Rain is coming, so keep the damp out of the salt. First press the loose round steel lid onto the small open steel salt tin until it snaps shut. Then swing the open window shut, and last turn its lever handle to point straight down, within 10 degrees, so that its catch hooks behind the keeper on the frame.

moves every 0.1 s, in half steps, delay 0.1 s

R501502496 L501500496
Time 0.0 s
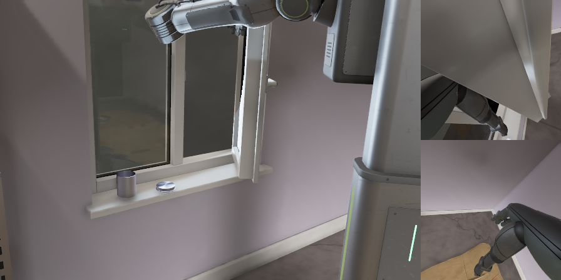C516 R765529627500600500515500599114t518487647i525624648m505625649r485625645l467623622e775521528 L527501633500600499485499401114t518513647i525376648m505376649r485375645l467377622e467495563

hold
Li501500500r500512501l500503501
Li502500500m501500500r500549492l502526508
L501500496i503500500m502500500r502570465l507563495
Lm503500500r503561437l509573462
Lm502500500r503529444l505547445
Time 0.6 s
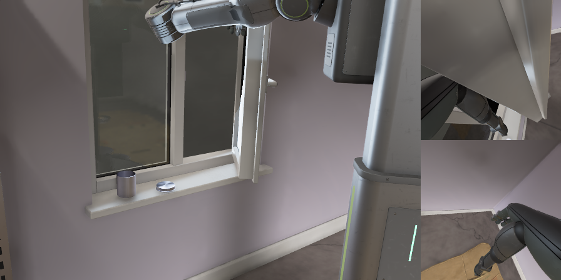C516 R765529627500600499515500599114t518487647i525624648m505625649r485625645l467623622e775521527 L527501633500600499485499401114t518513647i527376649m506376649r485423636l469406630e467495563

Ll502514454
Lr500500491l500500483
Li500501500r500500497l501500494
L497504494t500497501i500506501m500504500l501500497
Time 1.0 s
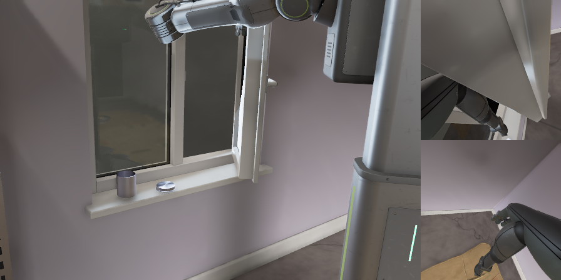C516 R765529627500600499515500599114t518487647i525624648m505625649r485625645l467623622e775521528 L527501632500600499485499401114t518513647i528376648m508376649r488452580l474454574e467495563

L491512493t500493501i500507501m500507500
L478526489500498500500t500490501i500506500m500510500
L466542484500496500500t500494500i500504500m500505500
L451564480500494500500t500496500i500503500m500504500
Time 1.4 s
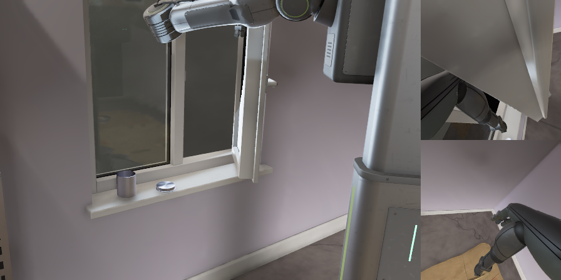C516 R765529627500600499515501599114t518487647i525624648m505625649r485625645l467623622e775521528 L526503632500600499485499401105t518506648i528383649m508382649r488452579l475454571e466494560

L438582475502490500500t500492501i500505501m500504500r500500499l500500499
L432600474502486500500t500499500i500501500m500502500r501500500l500499500
L428612475502482500500r500500501
L431620476500478500500m500499500r500500501
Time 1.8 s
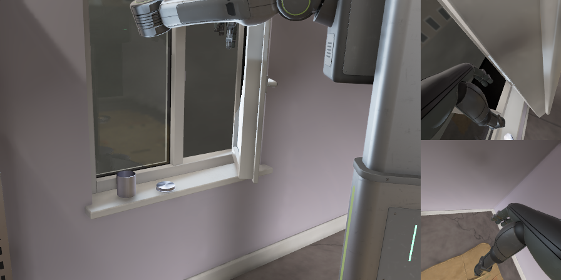C516 R765529627500600500515500599114t518487647i525624648m505625649r485625645l467623622e775521528 L517515629500600499490499400093t518499649i528388650m507387649r488452578l475454571e457490545

L433626480500472500500
L438630484500468502500l500501500
L440632485502466502500
L442632485502464502500
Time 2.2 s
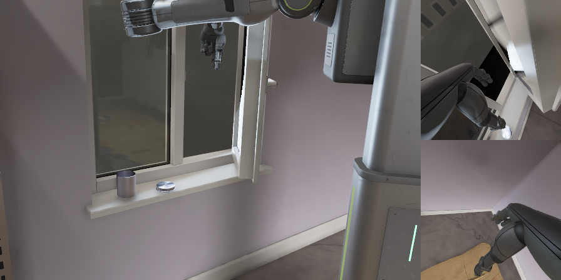C516 R766529627500600500515500599114t518487647i525624648m505625649r485625645l467623622e775521528 L506535627501600499504499400098t518502648i528386649m507387649r488452579l474453571e454494533

L444632485500464502500
L446632485500462502500
L446634487500462502500
L446634487500462502500
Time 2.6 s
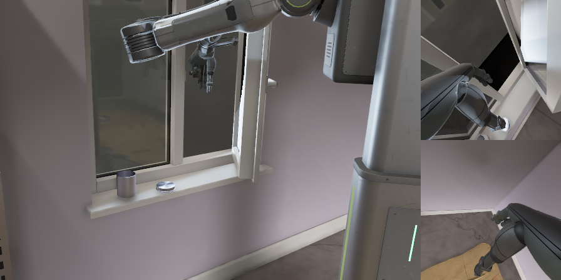C516 R765529627500600500515500599114t518487647i525624648m505625649r485625645l467623622e775521528 L497556625500600500524499403098t518502648i528386649m507386649r488452579l474454571e456512525

L444636487500462502500
L446634487500462502500
L446634487500462502500
L446634489500462502500
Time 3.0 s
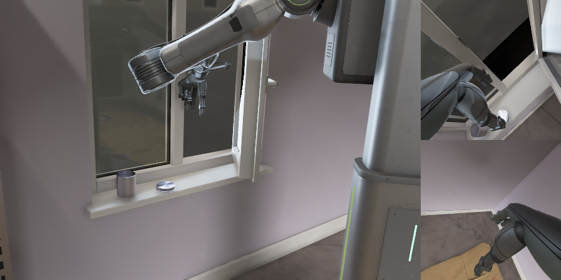C516 R765529627500600500515500599114t518487647i525624648m505625649r485625645l467623622e775521528 L487578623500600499544499410098t518502648i528386649m507386649r488452579l474454571e464531519

L446634489500462502500
L446636489502462500500
L448634488502462502500
L448634488502462502500
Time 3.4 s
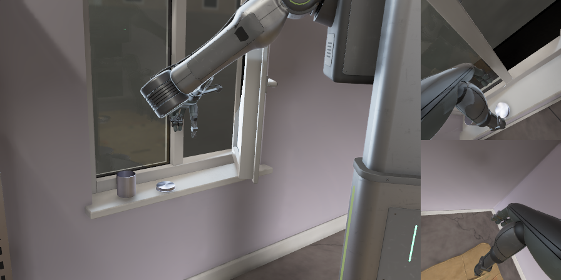C516 R765529627500600500515500599114t518487647i525624648m505625649r485625645l467623622e775521528 L478600621500600499561499421098t518502648i528386649m507386649r488452579l474454571e473545515

L448634490500462502500
L448632490500464502500
L451628492500466502500
L455616494502470502500
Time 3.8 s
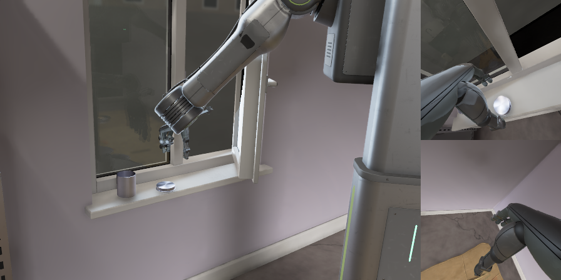C516 R765529627500600500515500599114t518487647i525624648m505625649r485625645l467623622e775521528 L469622620500600499576499436098t518502648i528386649m507386649r488452579l474454571e483556515

L461600493502472502500
L471576496502478502500
L481556496500484502500
L488534499
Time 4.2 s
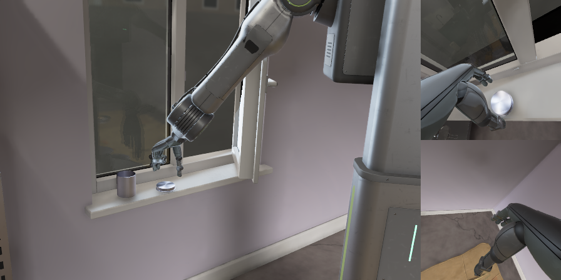C516 R765529627500600500515500599114t518487647i525624648m505625649r485625645l467623622e775521528 L461640618500600499586500449098t518502648i528386649m507386649r488452579l474454571e491562520

hold
L498506498500498500500
hold
L502498498
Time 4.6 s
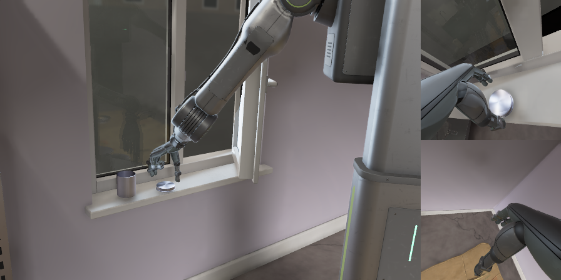C516 R765529627500600500515500599114t518487647i525624648m505625649r485625645l467623622e775521528 L460644618500600499588500452098t518502648i528386649m507386649r488452579l474454571e492562521

hold
L502500500t500498500i500502500m500502500
L502510498t500499500i501500500m500501500
L502522498t500489501i500505501m500505500r500500498l501499498
L500538496502500502500t500499500i500501500m500502500r500500499l501500500
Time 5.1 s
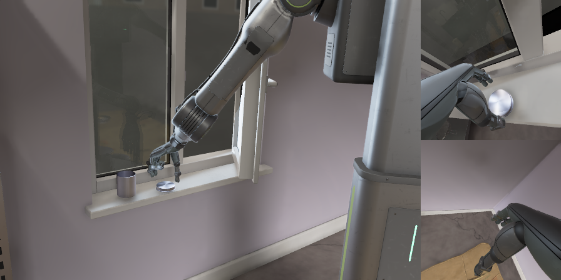C516 R765529627500600499515500599114t518487647i525624648m505625649r485625645l467623622e775521528 L460644618500600499588499452095t518501648i528387649m507388649r488452579l474454571e493562522

L500548498t500496500i500502500m500502500
L501548496t500488500i499506500m500507500r500500498l500500498
L502538498502498500500t500501500i500500499m500501500r500500501l500500501
L501522496i500500499m500499500l500500501
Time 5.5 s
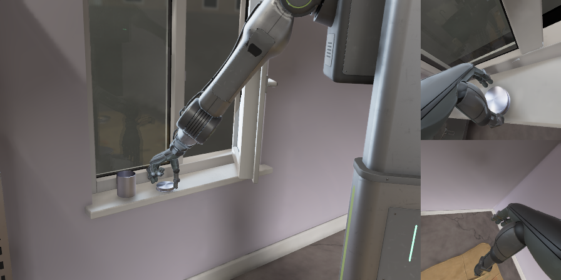C516 R765529627500600500515500599114t518487647i525624648m505625649r485625645l467623622e775521528 L460652618500600500588500452080t518491649i528392650m507393649r488452577l475454570e496564524

Li500497500
hold
hold
hold
hold
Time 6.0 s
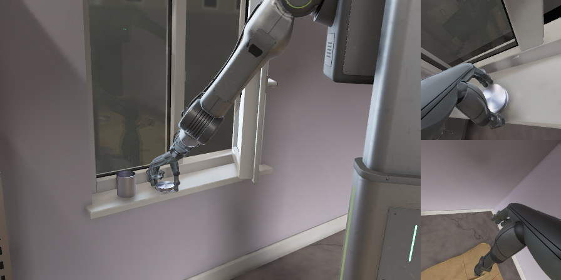C516 R765529627500600499515500599114t518487647i525624648m505625649r485625645l467623622e775521528 L460654618500600501588500453090t518498648i528390650m507390649r488452579l475454571e497565525

hold
Lm500499500
L501500496
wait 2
Lt500502500i500499500
Lt500498499i500502499m500504500
Li500503499m500505500
Lt500497500i500504500
Lt500495500i500506500m500505500
Lt500494500i500507500m500505500
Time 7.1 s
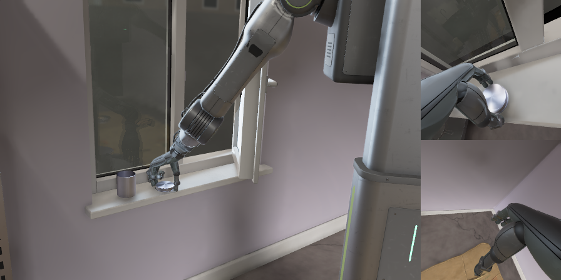C516 R765529627500600500515500599114t518487647i525624648m505625649r485625645l467623622e775521528 L460654618500600501588501453085t518496648i528393649m508394649r488452579l475454571e497565525

Lm500505500
Lt500495500i500506500m500505500
Lt500495500i500506500m500505500
Lt500499500i500501500m500505500
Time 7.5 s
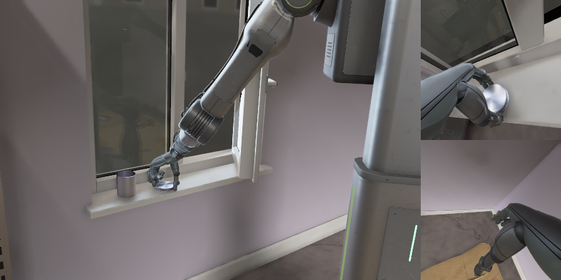C516 R765529627500600500515500599114t518487647i525624648m505625649r485625645l467623622e775521528 L460654618500600501588500453074t518491648i528399649m507399649r488452579l475454571e497565525

Lm500505500
Lt500498500i500501500m500500501
Lt501483499i500509500m500506499r500500498l500499498
Lt502468496i499515499m500512497r500500496l501500497
Lt502460493i499519498m500517496l501499497
L502494498t502462493r500500496l501499497
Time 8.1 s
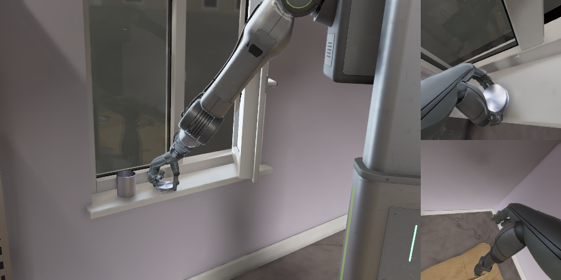C516 R765529627500600500515500599114t518487647i525624648m505625649r485625645l467623622e775521528 L460654618500600501588500453069t518489648i528401649m507402649r488452577l475453570e497565525

L500484496t502461493i498521498m500518496r500500497l501499497
L495466495r500500497
L489446493r500500497l500500497
L483424490
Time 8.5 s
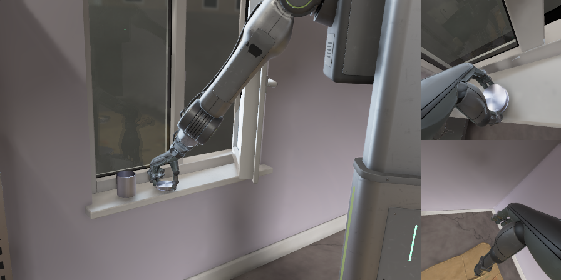C516 R765529627500600499515501599114t518487647i525624648m505625649r485625645l467623622e775521528 L460652618500600500588500453068t517488648i529402649m508403649r488452573l475452566e496564524

L478404487t504461492r500499497l500500497
L467398480r500499497l500499497
L450398472
L431414460r499499498
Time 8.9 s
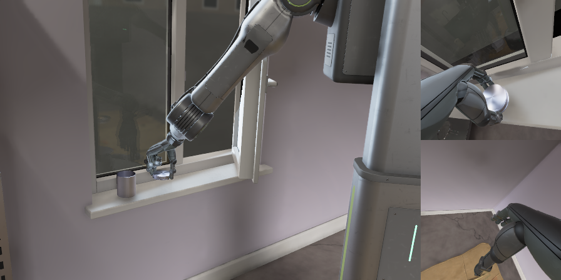C516 R765529627500600499515500599114t518487647i525624648m505625649r485625645l467623622e775521528 L456638616500600501588501453068t518488648i529402649m508403649r489452569l475452563e488559518

L411434453i498521497l500499499
L401460446
L394482443r500498499
L399494446
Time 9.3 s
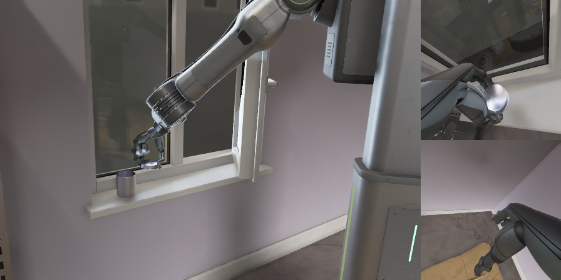C516 R765529627500600500515500599114t518487647i525624648m505625649r485625645l467623622e775521528 L441626608500600500588500453068t518488648i529402649m508403649r488451568l474451561e473546510

L411500453
L431502462
L450502470
L467500480
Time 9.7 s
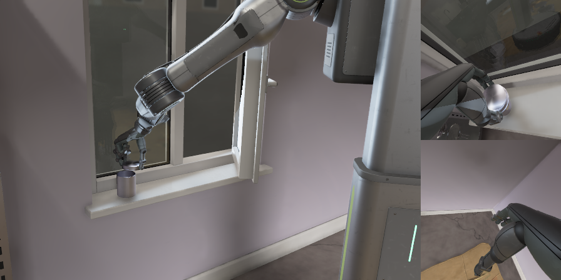C516 R765529627500600500515500599114t518487647i525624648m505625649r485625645l467623622e775521528 L429627602500600500588500453068t518488648i529402649m508403649r488449567l474451561e469541507

hold
L495498493500500502500
L500498496
hold
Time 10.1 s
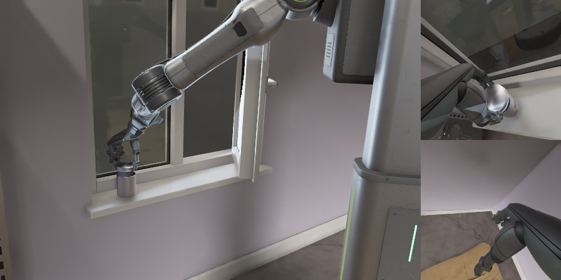C516 R765529627500600500515500599114t518487647i525624648m505625649r485625645l467623622e775521528 L424627599500600500588500452068t518488648i529402649m508403649r488449567l474451561e468539506

hold
L508510499501500508500
L512520499500500516500
L516526498499500524500
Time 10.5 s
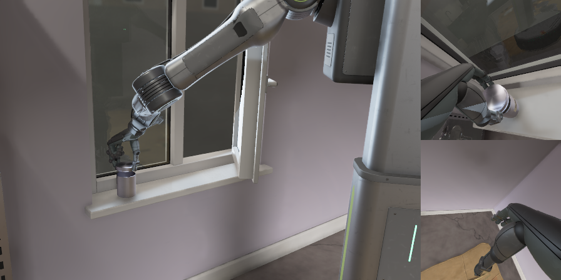C516 R765529627500600500515500599114t518487647i525624648m505625649r485625645l467623622e775521528 L424627600498600501588502452068t518488648i529402649m508403649r488449567l474451561e468540506

L514522498497500529500
L512518499
L506516499499500512500
L498510498
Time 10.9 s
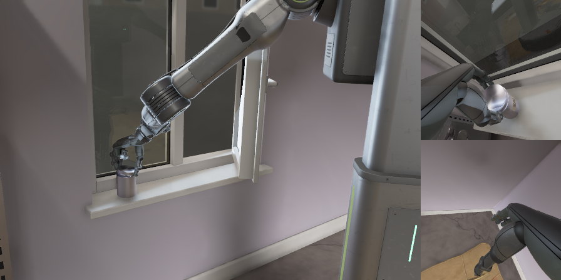C516 R765529627500600499515500599114t518487647i525624648m505625649r485625645l467623622e775521528 L426631600485599499587513452068t518488648i529402649m508403649r488449567l474451561e474547507

L494506497
L493502495
L493502495500500498500
L493504495501500490500
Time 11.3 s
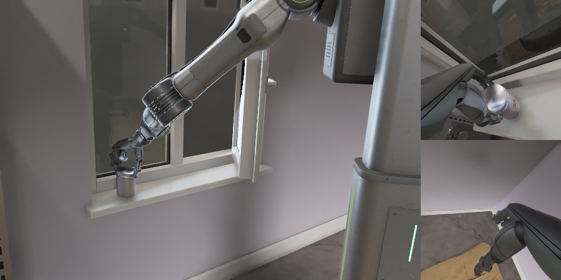C516 R765529627500600500515500599114t518487647i525624648m505625649r485625645l467623622e775521528 L424632599484599499587514452068t518488648i529402649m508403649r488449567l474451561e475548507

L494506497504500481500
L492508497505500475500
L492510497505500473500
L494512497
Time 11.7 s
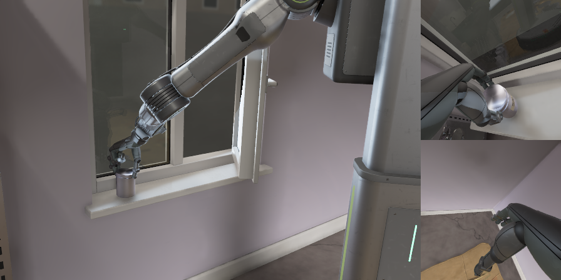C516 R765529627500600500515500599114t518487647i525624648m505625649r485625645l467623622e775521528 L424634599494600501588506452068t518488648i529402649m508403649r488449567l474451561e473546508

L498516496503500490500
L501520496
L503522496
L503528496
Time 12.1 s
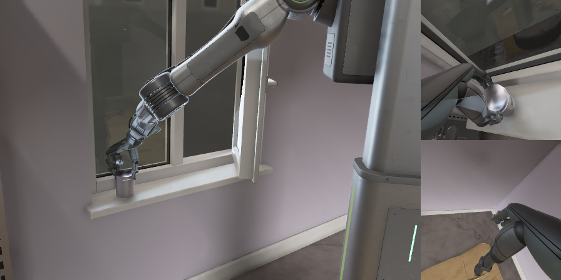C516 R766529627500600500515500599114t518487647i525624648m505625649r485625645l467623622e775521528 L423636599500600502588501452067t518488648i529402649m508403649r488449567l474451561e472545509

L503532496
hold
L503528494
L503516494
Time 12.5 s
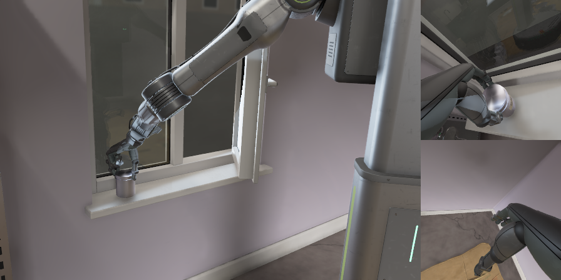C516 R766529627500600500515500599114t518487647i525624648m505625649r485625645l467623622e775521528 L423636600500600503588501452068t518489648i529403649m508404648r488449567l474451561e473546511

L503504494
L503494494
L505488493
R503500496 L505486493
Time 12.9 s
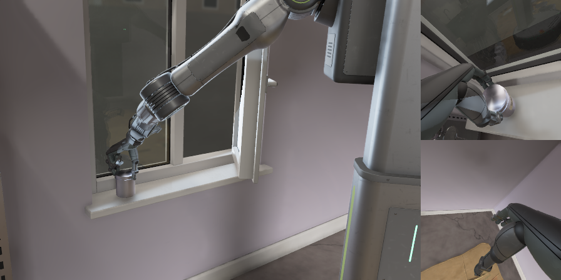C516 R765529627500600499515500599114t518487647i525624648m505625649r485625645l467623622e775521528 L423636600500600502588501452068t518489648i529403649m508404648r488449567l474451561e472545509

hold
hold
hold
hold
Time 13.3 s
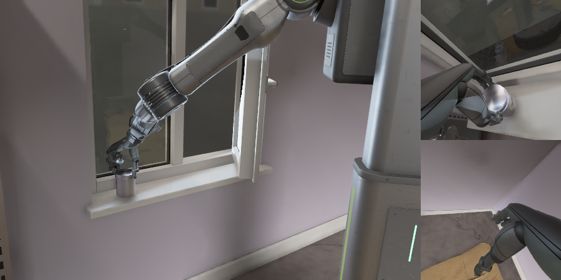C516 R766529627500600500515500599114t518487647i525624648m505625649r485625645l467623622e775521528 L424634599500600502588501452068t518489648i529403649m508404648r488449567l474451561e471544508

hold
L500492498
L502486498
L501480496
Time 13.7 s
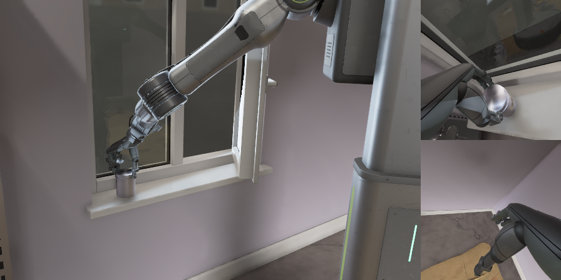C516 R765529627500600499515500599114t518487647i525624648m505625649r485625645l467623622e775521528 L423634599501600502588501452068t518489648i529403649m508404648r488449567l474451561e471544508

L504478498
L506480497499500508500
L510484499498500518500
L514494500495500527500
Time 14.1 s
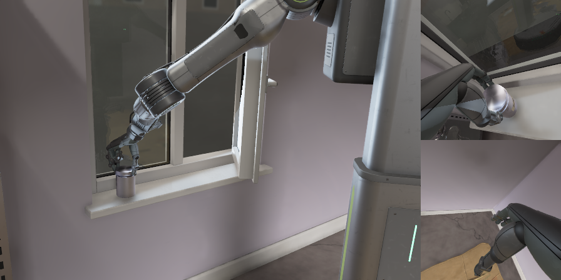C516 R765529627500600500515500599114t518487647i525624648m505625649r485625645l467623622e775521528 L423631599498600502588502452068t518489648i529403649m508404648r488449567l474451561e470542507

L516504500496500529500
L512510501497500521500
L508512499
L500508498
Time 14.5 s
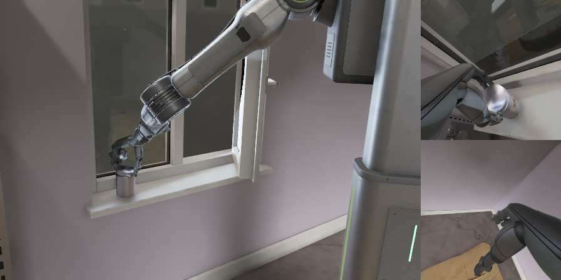C516 R766529627500600499515500599114t518487647i525624648m505625649r485625645l467623622e775521528 L425631600485599499587513452068t518489648i529403649m508404648r488449567l474451561e474547507

L496506497500500502500
L493504495
L493504495502500498500
L494504497502500488500
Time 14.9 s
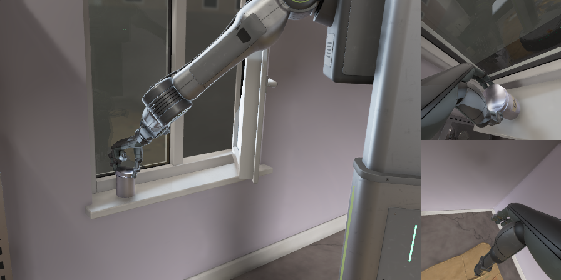C516 R765529627500600500515500599114t518487647i525624648m505625649r485625645l467623622e775521528 L424632599484599499587514452068t518489648i529403649m508404648r488449567l474451561e475548507

L494504497503500479500
L492506497505500473500
L493506495505500475500
L496510497504500481500
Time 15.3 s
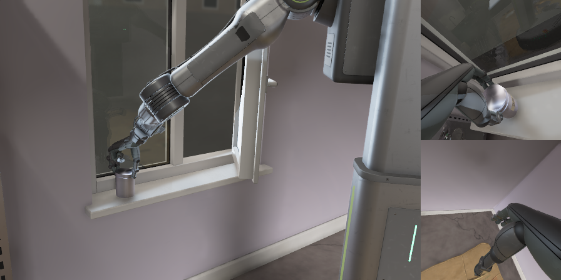C516 R765529627500600500515500599114t518487647i525624648m505625649r485625645l467623622e775521528 L423634599495600501588505452068t518489648i529403649m508404648r488449567l474451561e473546508

L500516496
L502522498
L502526498
L503530496
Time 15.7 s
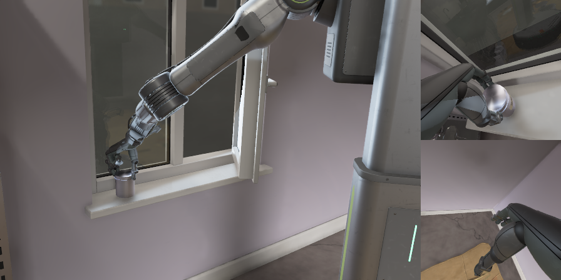C516 R766529627500600500515500599114t518487647i525624648m505625649r485625645l467623622e775521528 L423636599501600503588500452068t518489648i529403649m508404648r488449567l474451561e472545509

L503536494
L503536494
hold
hold
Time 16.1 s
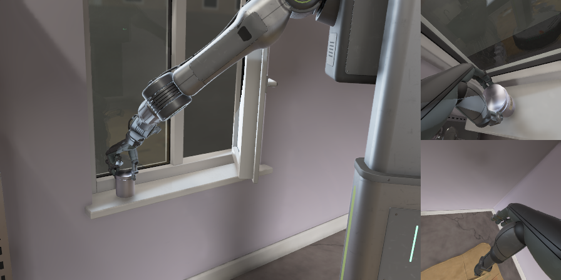C516 R766529626500600500515500599114t518487647i525624648m505625649r485625645l467623622e775521528 L423636600500600503588501452068t518489648i529403649m508404648r488449567l474451561e473546511

hold
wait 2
L502520488
L502508488
L503500490
